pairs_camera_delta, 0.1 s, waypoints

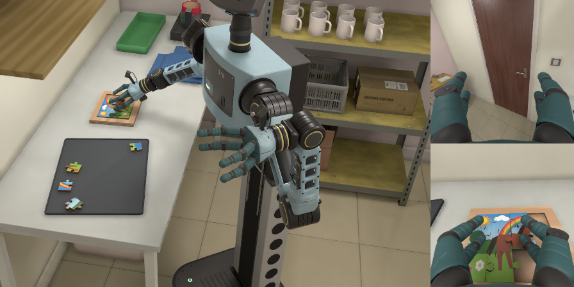R -416 -182 2397, -87 37 32, 7 -55 83, 59, tips 19 -38 131, 19 38 131, -19 38 131, -19 -38 131. L -2 24 1215, -93 24 -27, -35 -48 80, 112, tips 19 66 131, 19 -66 131, -19 -66 131, -19 66 131. Base. Camera 1381, 4 -80 -60

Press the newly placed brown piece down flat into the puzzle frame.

R: position x=+0 y=+7 z=+6 rotation rx=+0.5 ry=-0.2 rz=+0.0 grip=+1 thumb thumb_x=+0 thumb_y=+0 thumb_z=+0 index index_x=+0 index_y=+0 index_z=+0 middle middle_x=+0 middle_y=+0 middle_z=+0 ring ring_x=+0 ring_y=+0 ring_z=+0 | L: position x=+0 y=+0 z=+0 | base forward=+0 left=+1 turn_left=+0.0
